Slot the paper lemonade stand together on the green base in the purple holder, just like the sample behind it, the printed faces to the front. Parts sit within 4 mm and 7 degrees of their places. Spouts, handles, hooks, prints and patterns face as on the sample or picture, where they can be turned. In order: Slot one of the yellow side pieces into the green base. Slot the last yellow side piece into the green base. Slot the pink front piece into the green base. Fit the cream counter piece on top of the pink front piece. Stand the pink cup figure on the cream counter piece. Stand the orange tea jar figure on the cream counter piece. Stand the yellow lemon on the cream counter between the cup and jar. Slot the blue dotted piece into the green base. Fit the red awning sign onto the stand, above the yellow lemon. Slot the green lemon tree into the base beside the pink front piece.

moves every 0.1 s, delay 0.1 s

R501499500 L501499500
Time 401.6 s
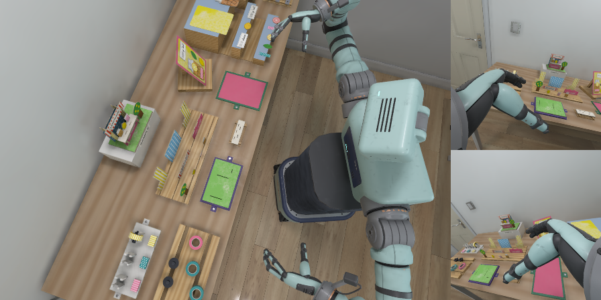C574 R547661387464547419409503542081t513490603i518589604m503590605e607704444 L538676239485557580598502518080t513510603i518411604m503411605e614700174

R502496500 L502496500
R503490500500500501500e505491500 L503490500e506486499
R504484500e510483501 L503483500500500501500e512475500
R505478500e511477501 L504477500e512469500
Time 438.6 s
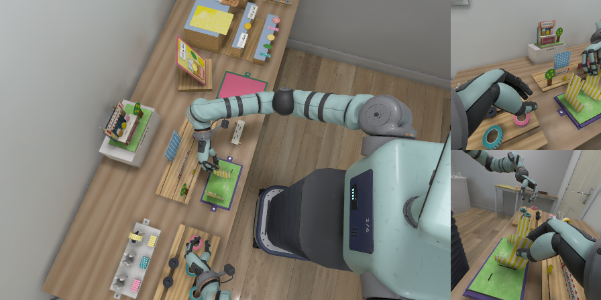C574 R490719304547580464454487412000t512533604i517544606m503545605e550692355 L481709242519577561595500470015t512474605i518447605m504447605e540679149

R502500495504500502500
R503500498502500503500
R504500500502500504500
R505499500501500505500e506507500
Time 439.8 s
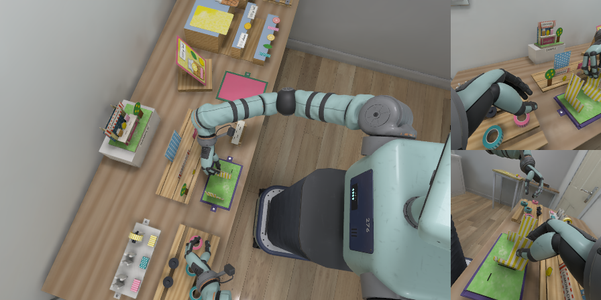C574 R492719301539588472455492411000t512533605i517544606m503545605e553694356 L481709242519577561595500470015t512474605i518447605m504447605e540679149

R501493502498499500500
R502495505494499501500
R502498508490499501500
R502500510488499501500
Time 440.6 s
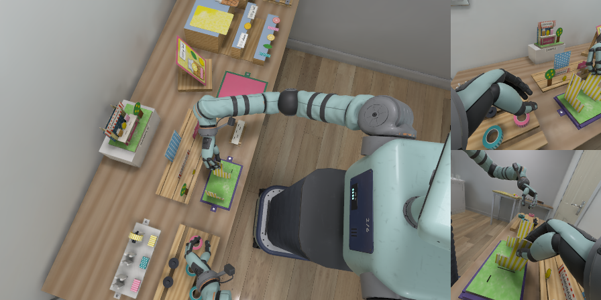C574 R493718306538580453456471415000t512532605i517543606m503545605e556697356 L481709242519577561595500470015t512474605i518447605m504447605e540679149

R502501510487499501500
R502501510487499501500
R502500509488499501500
R501499506492499501500
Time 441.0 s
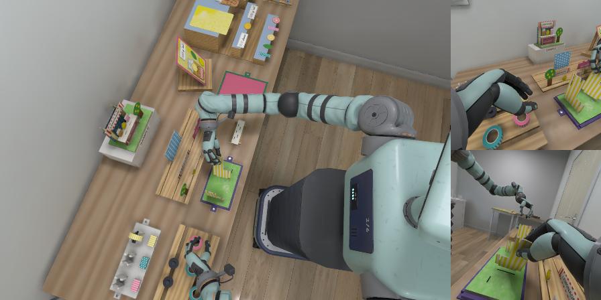C574 R493718310538570440458455421000t512532605i517543606m503545605e556699355 L481709242519577561595500470015t512474605i518447605m504447605e540679149

R501499503495500501500
R502499502498500500500
R502499501
Rt501504499
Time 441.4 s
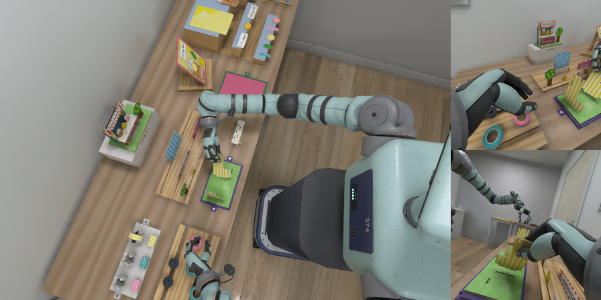C574 R493719312537563432459446427000t512532605i517543606m503545605e556699354 L481709242519577561595500470015t512474605i518447605m504447605e540679149

hold
R501499500
R501502500500501500500
R502506500
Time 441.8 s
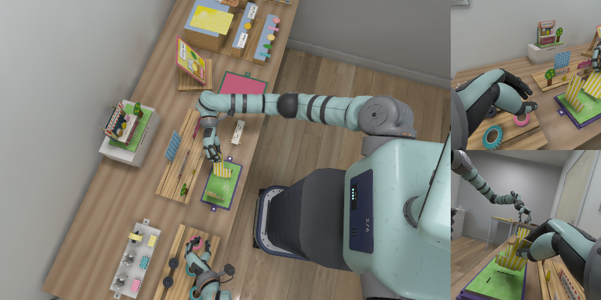C574 R493719312538563432459446427000t512532605i517543606m503545605e556699354 L481709242519577561595500470015t512474605i518447605m504447605e540679149

R502505501500501499500
R502502503
R503501504
R502500503501500500500
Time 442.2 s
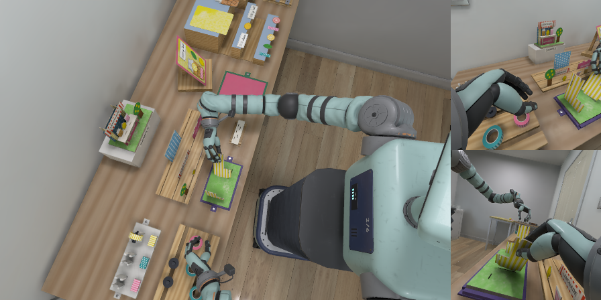C574 R493721312538563432457446427000t512532605i517543606m503545605e556699354 L481709242519577561595500470015t512474605i518447605m504447605e540679149

R500497498507500499500
R498494492512500497500
R498493488515500495500
R497493487515500495500
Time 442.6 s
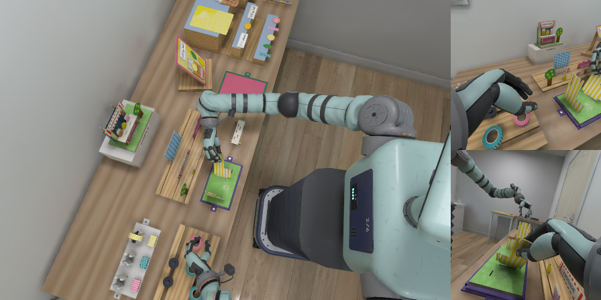C574 R493721312539568438456455422000t512532605i517543606m503545605e556698355 L481709243519577561595500470015t512474605i518447605m504447605e540679149

R497494487515500496500
R496495486515500496500
R496496486514500495500
R497498488513500496500
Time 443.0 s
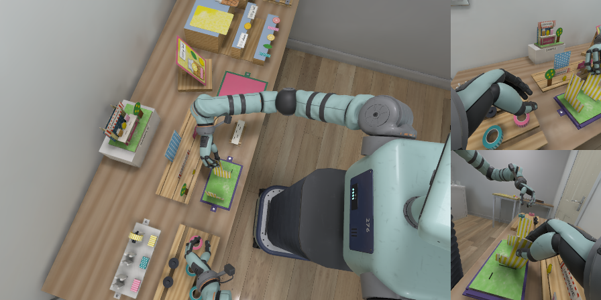C574 R491719306544578455454477414000t512532605i517543606m503545605e553694356 L481709242519577561595500470015t512474605i518447605m504447605e540679149

R499499490511500498500
R501499492508501500500
R502500495504501502500
R504500498502500504500
